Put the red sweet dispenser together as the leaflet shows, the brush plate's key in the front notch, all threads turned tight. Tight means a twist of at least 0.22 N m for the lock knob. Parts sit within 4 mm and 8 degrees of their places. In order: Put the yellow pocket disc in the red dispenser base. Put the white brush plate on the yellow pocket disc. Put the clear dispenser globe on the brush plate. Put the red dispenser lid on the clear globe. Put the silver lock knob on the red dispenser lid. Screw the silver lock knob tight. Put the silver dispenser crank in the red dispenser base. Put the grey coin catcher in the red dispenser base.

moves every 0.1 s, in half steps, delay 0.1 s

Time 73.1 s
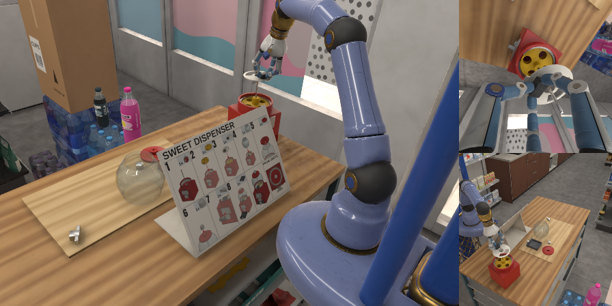C534 R541619552486597517441478578023t500489641i523506645m477506645e575558463

R499578502492500492500
R499560502495500495500
R500540500
R499520498
hold
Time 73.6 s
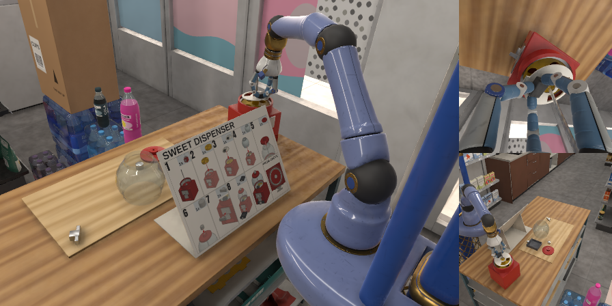C534 R541636552491599512440485579023t500489641i523506645m477506645e572564469

hold
hold
R501500502m520498492
R501504502
R501508502
R500508500
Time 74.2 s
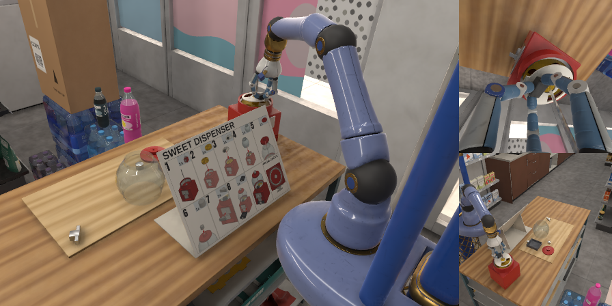C534 R541637552491599512440485579023t500489641i523506645m477505645e572564469

R500508500500502500500
R500508500
R500510500
R502510499
R502510499i478498491
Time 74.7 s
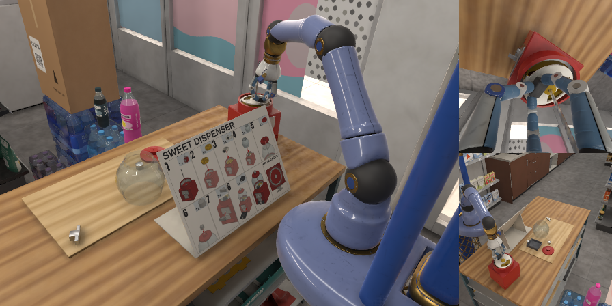C534 R541640552491599512441485579023t500489641i523506645m477505645e571565469

R500508500
R500508500
R499510498
R501510498
R502508499
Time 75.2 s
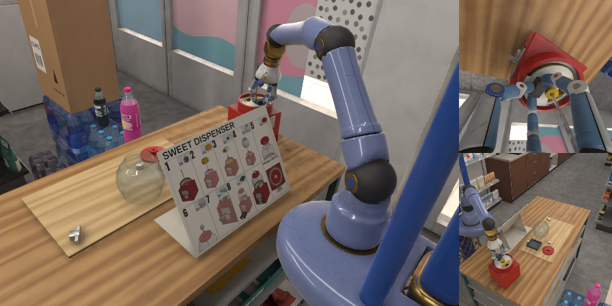C534 R541643552491599512441485579023t500489641i523506645m477505645e571565470

R502508499
R501510498i479498491
R501510498
hold
hold
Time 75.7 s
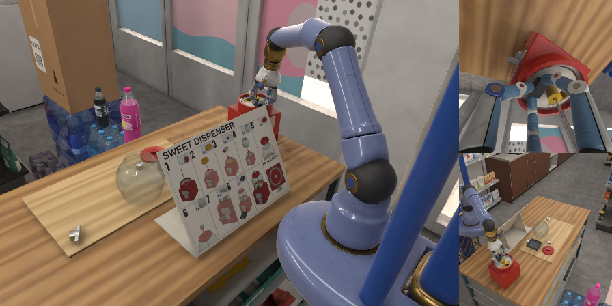C534 R541645552491599512441485579023t500489641i523506645m477506645e571565470

R498500501t500500501i484498494m516498495
R499498502t500500501i494499498m506499498
R499496502t500499500i501500500m500501500
R499492502i501501500m499501500
R500478500t500498499i501502500m499501500
R504464493t500497500i501502500m498502500
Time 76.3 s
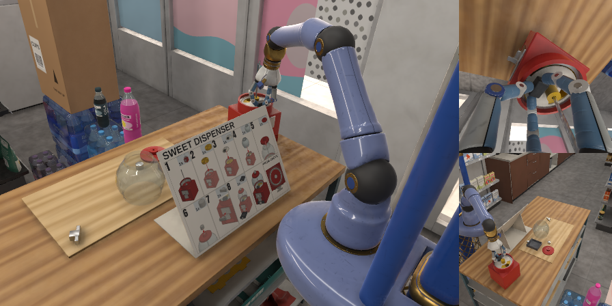C534 R541644552491599512441485579026t500488641i525506646m475506646e571565470

R520452474t500498500
R533448456t500498501
R538454450t500493503i499503500m502503500
R532464456498500501500t500490504i498504501m502504501
R518480474t500491504i498504501m502505501
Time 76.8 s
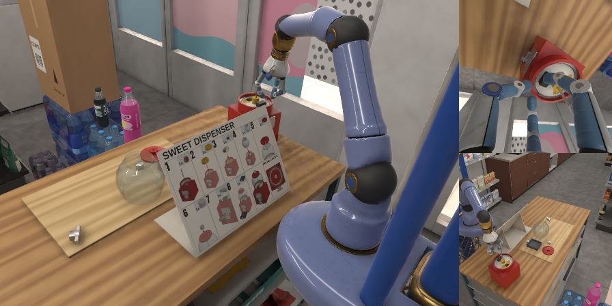C534 R547632544491599513441484579031t500484642i526509646m474508646e576556460

Rt500494503i499503501
Rt500496501m501502500
Rt500498501
Rt500498500i500501500m500501500
Rt500487503i511507503m489507503
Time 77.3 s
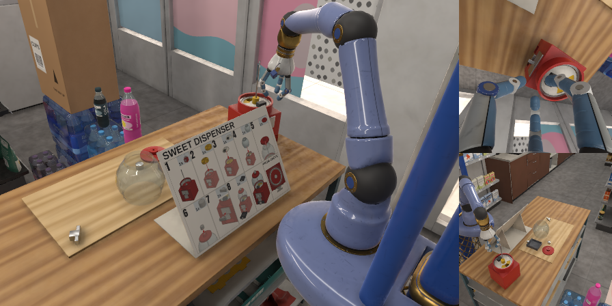C534 R549630541491599512441485579038t500473646i524513647m476513646e577553457

Rt500460502i535521502m465521502
Rt500435491i552530494m445532493
Rt500440483i558534480m446532484
Rt500458480i542524478m458524478
Rt500479486i524514484m477513484
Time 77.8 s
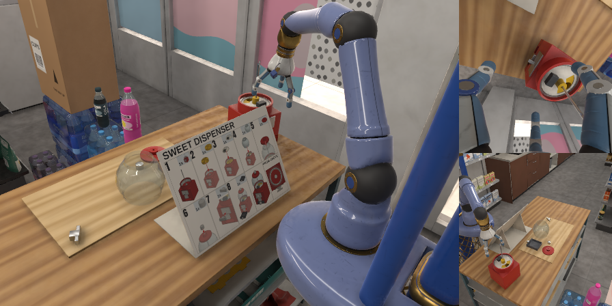C534 R549630541491599512441485579142t500413642i572541645m428542644e577553457

hold
Rt500490492
hold
Rt500498497
R497494497t500502501i497498502m503498502
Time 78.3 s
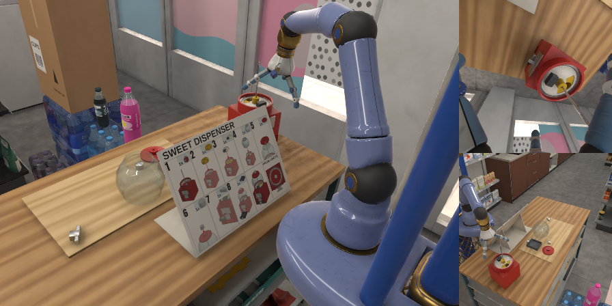C534 R549630541491599512441485579142t500392628i596555629m405555629e577553457

R481474484502504499500t500508507i491495506m508495506
R460450467504510499500t500512510i489494508m511494508
R444428453506514500500i491495506m505497503
R433418446506514500500i497498502m503498502
R425422439506516500500i497498502m502499502
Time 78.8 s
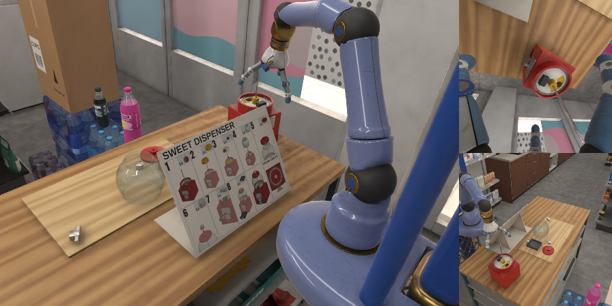C534 R541620534492598515446483583142t500402636i586550636m415549636e575549450

R418434435504516501500t500501500i495497503m505497503
R412450429504516501500t500501500i499499501m502499501
R407464426506516500500t500502501i498499502m503498502
R404480422506516500500t500504502i495497503m506497503
R404492421507516502500t500507504i490495505m509495505
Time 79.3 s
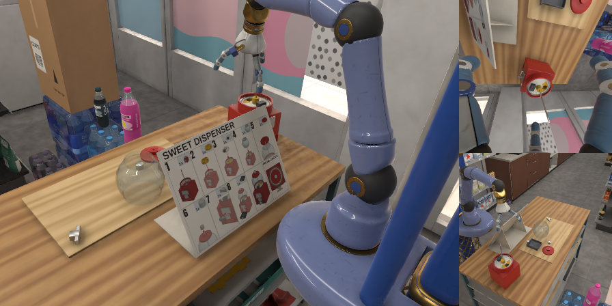C534 R518603516495597523460477589142t500405637i582547638m418547638e570545437

R404498421507514502500t500498500i502501499m498502499
R402500421507514502500
R402502421507516502500
R402502421505516503500m497501498
R404504421505514503500
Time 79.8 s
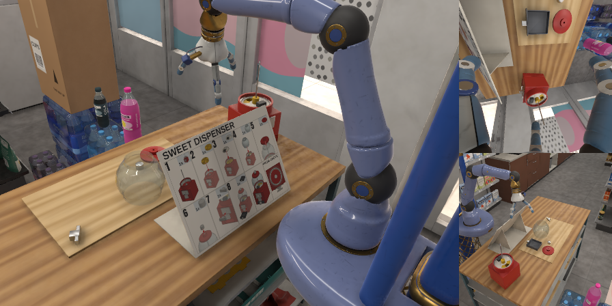C534 R491602494498595530475470592142t500404638i582547639m418548639e561547432

R404510421507514502500
R406526422509516502500
R410542427509516502500
R418562433509516504500
R427580439509516504500
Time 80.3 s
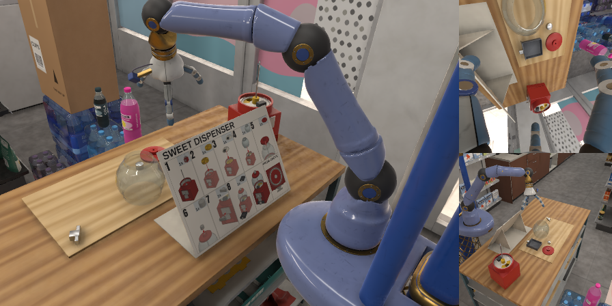C534 R465608473502593537489464593142t500404638i583548638m417548638e541556427

R440594448507514504500
R446602455508514506500
R449604458508514506500e450554483
R452600461507512504500
R462582469505510503500
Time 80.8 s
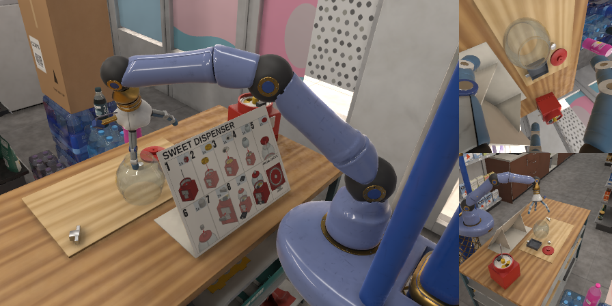C534 R448633459505590544505456590142t500404638i583548638m417548638e525571421

R473560476505508503500
R486530487
R495508497
R501500502
hold
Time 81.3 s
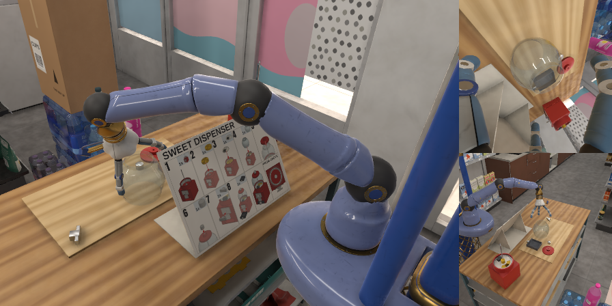C534 R441647454507588547511453588142t500404638i583548638m417548638e517581418

hold
hold
hold
R501498502
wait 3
R498520517
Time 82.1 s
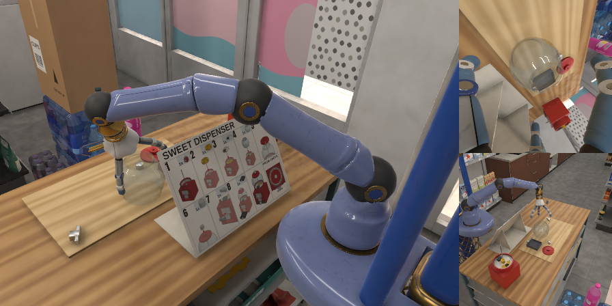C534 R441647454506588546511453588142t500404638i583548638m417548638e517581418

R495540535
R497552536
R502556529
R504554522
R504554522
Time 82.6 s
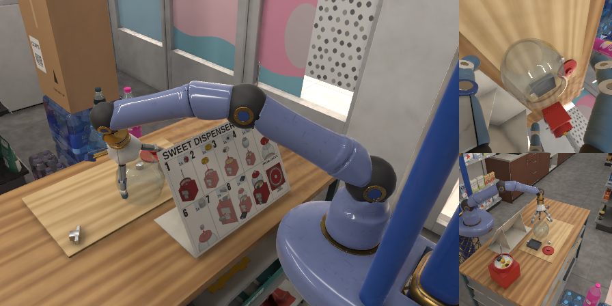C534 R441658461506588546511453588142t500404638i583548638m417548638e515585421

R504552522
R503546520
R503526512
R501508504
R500500500
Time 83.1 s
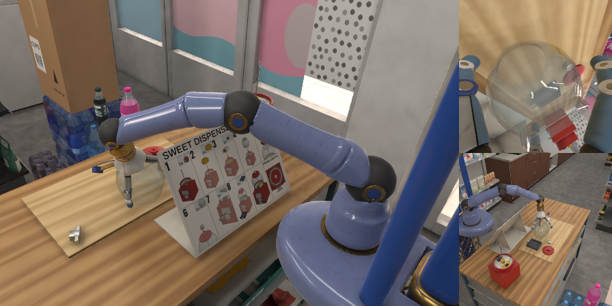C534 R441670466507588546511453588142t500404638i583548638m417548638e513590424

hold
Rt500505503i496498502m502499501
Rt500511507i492495506m506497505
Rt500514508i489494508m509495507
Rt500512506i491495507m509495507
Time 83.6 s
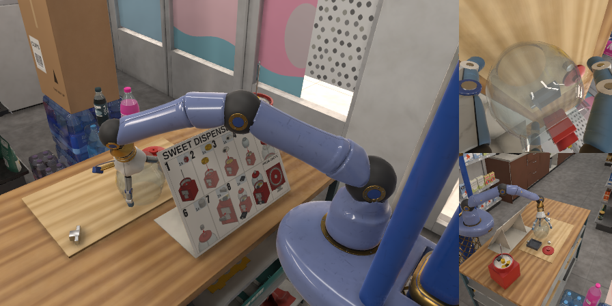C534 R441670466506588546511453588142t500411643i578545642m420546640e513590424

Rt500509502i489494503m510494505
Ri494497502m502499501
Rt500492496i496497500m498501498
Rt500497500i495497502m504498503
Rt500505502i486492504m514492506
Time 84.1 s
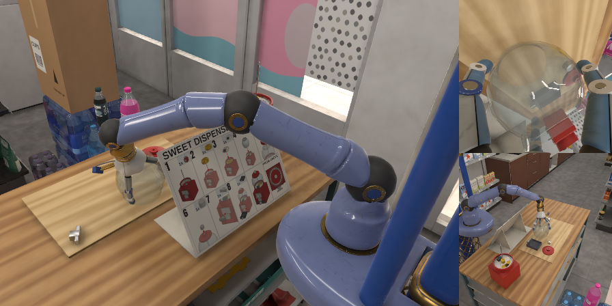C534 R441670466506588546511453588142t500416645i568539646m426543644e513590424

Rt500515505i477487505m523487508
Rt500515504i476487504m523487506
Ri476488504m522488506
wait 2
R502472501
R510442508
R536428525504500501500
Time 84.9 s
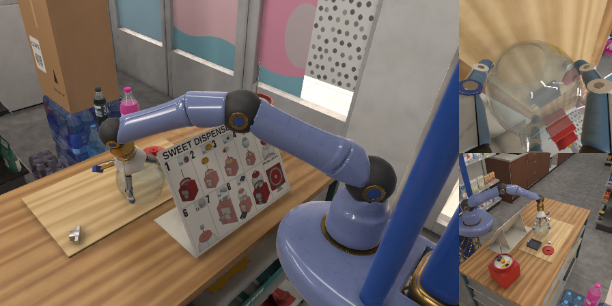C534 R442668466506588546511453588142t500419646i567537647m429540646e514588424

R564428543508500500500
R579428555508498500500
R585428560510498497500e568418513
R587428561510500497500
R587426561510500497500
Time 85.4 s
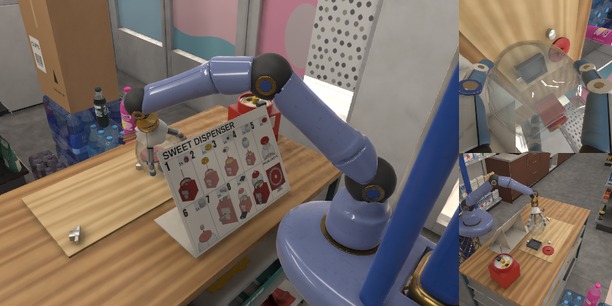C534 R458649478505585552510447584142t500419646i566536647m429540646e528567425

R587426561510500497500
R587428561510500497500
R587428561510500497500
R587428559510500497500
R587428561510500499500
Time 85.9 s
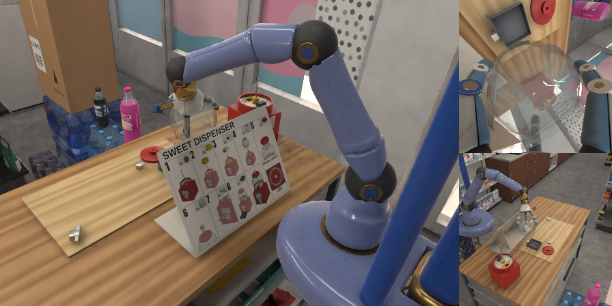C534 R483629495505580560508440580142t500419646i566536647m429540646e548551425

R587428561510500499500
R587428561510500497500i476490504m522490506
R587430559510500497500
R587430561510500499500
R587430561510500499500
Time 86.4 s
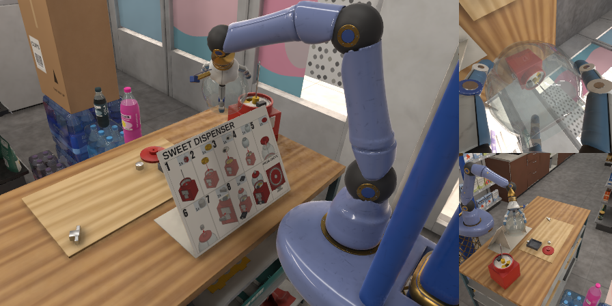C534 R507610512505574567507433574142t500419646i566536647m429540646e567543424

R585430560510500497500
R581432561510498497500
R568444568508498500500
R551460579506500500500
R527480592
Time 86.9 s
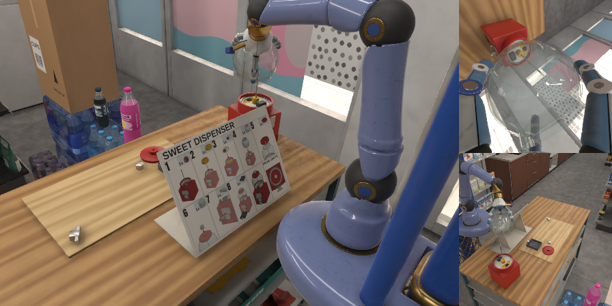C534 R530591530504568573505427568142t500419646i566536647m429540646e578540422

R511498594
R506520590496500499500
R505542578490500501500
R502566553482500501500
R499586527476500502500
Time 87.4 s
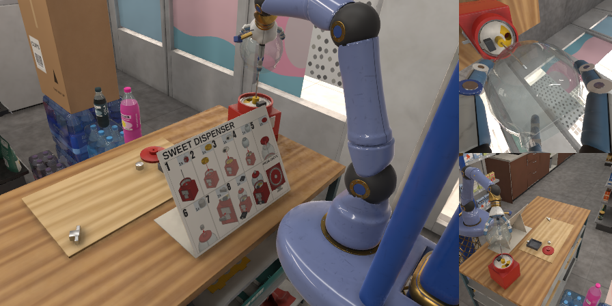C534 R534594554505571570505430571142t500419646i566536647m429540646e568546438

R499594513474500503500
R500594508473500501500
R500582506478500502500
R501566502482500503500
R500536500490498501500
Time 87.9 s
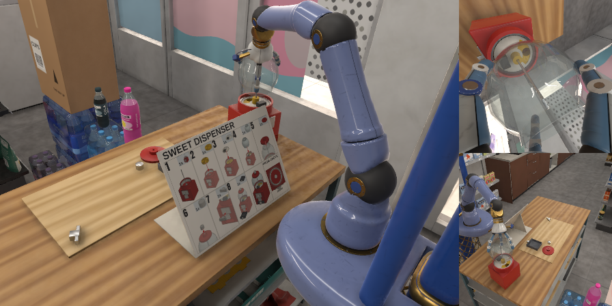C534 R534619558504586551507449586142t500419646i566537647m429540646e563554453

hold
hold
Ri475491504m521490506
R499500498
R500504500
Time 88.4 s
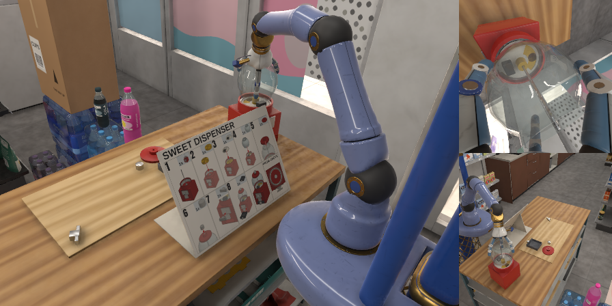C534 R534624558503588547506453588142t500419646i566537647m429540646e563556455

R502506499
R502508499
R500508500
R500508500498500501500
R500508500
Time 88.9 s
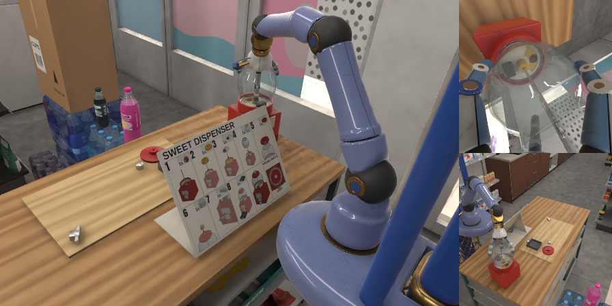C534 R534626558503588547506453588142t500419646i566537647m429540646e563556455

R502508499
R502508499
R500506500
R500506500
R499508498
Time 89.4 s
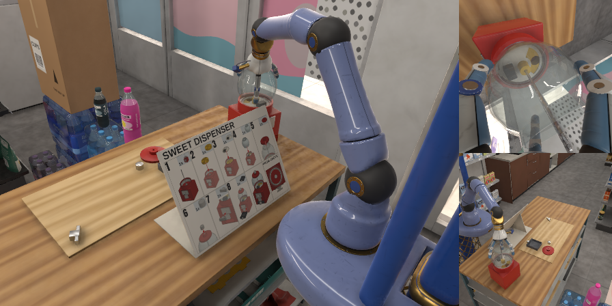C534 R534629559503589546506454588142t500419646i566537647m429540646e563557456

R499508498
R500508500
R502508499i476490504m522491506
hold
hold
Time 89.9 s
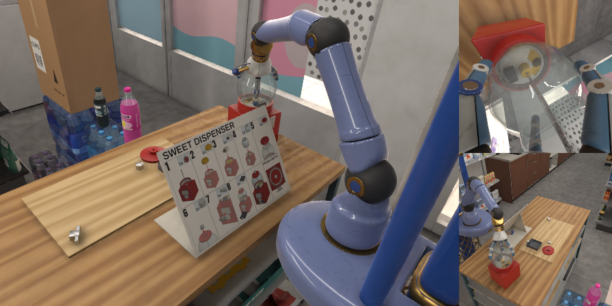C534 R534631558503588547506453588142t500419646i566537647m429541646e562557456

R500502500
hold
R500498500
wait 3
R500500500t500510503i479492504m519492505
R500504500501502502500t500504502i491497503m508497503
Rt500499500i501500500m499500500
Ri501500500m499500500
R501502502t500498500i501501501m498500500
R500498500t500498500i501501501m499500500
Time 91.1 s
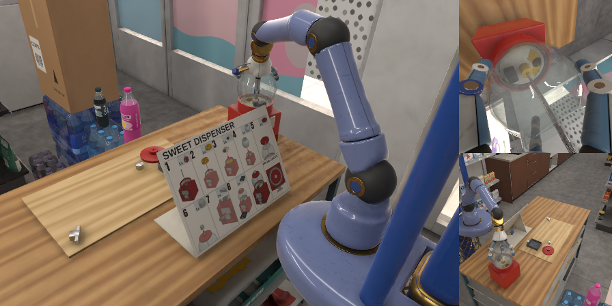C534 R534631558503588547507453588142t500417646i569538647m428542646e562557456

R499480488500500500500t500496498i503502499m497501498
R498456476499498498500t500492495i509506495m492504494
R498442469t500489493i511507492m491505493
R499438465500500500500t500493495i509506493m494504495
R498440455
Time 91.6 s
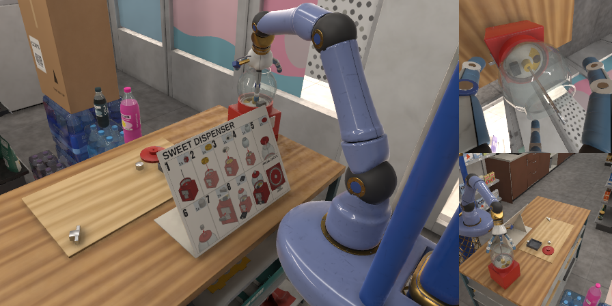C534 R534621553503588547506453588142t500407641i578544642m420546640e564554452

R496442441
R495446429i501501499
R494452425
R495462437
R496472455
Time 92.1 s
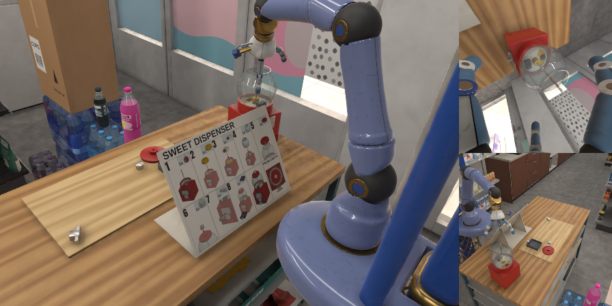C534 R533606535503588547506453588142t500406639i581547639m419547639e570545437

R496486478
hold
R500500500
hold
hold
hold
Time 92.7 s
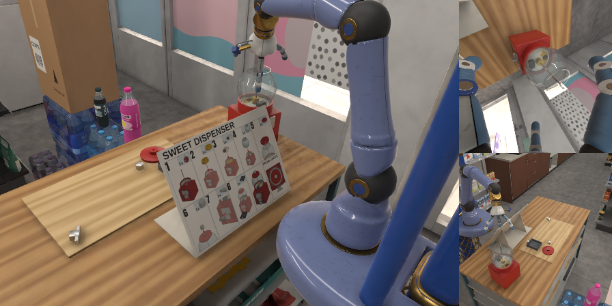C534 R533603531503588547506453588142t500406639i581547639m419547639e572543433

hold
R500500500
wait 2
R468500496497498503500t500505503i496498503m504498503
R431502492496494507500t500511507i491495507m509495507
R406506490494490510500t500511507i491495507m509494507
R395514487492488510500t500509505i490495505m510494505
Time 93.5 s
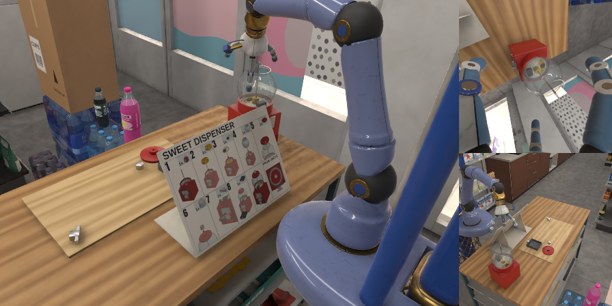C534 R522604530499590544505456589142t500413644i577544643m423545643e569545435

R395532487493488512500t500507502i488494503m511493503
R402552489494488514500t500507500i489494501m510494501
R408568490494488514500t500505500i490494500m510494500
R414576490494488514500t500505500i491495500m510495500
R416580490494488514500t500507500i491494500m510494500
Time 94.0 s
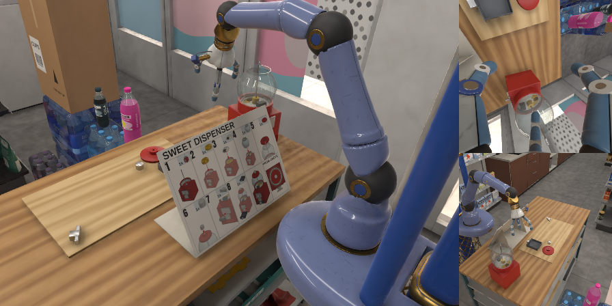C534 R494617527484592537499463593127t500424647i560535647m439535647e558551442

R416578490494488514500t500509500i491494500m510494500
R417578492494490514500t500509500i491494500m510494500
R419580491494490514500t500509500i491495500m510494500
R418580489494488514500t500508500i490495500m510494500
R419578491494488514500t500509500i490495500m510494500
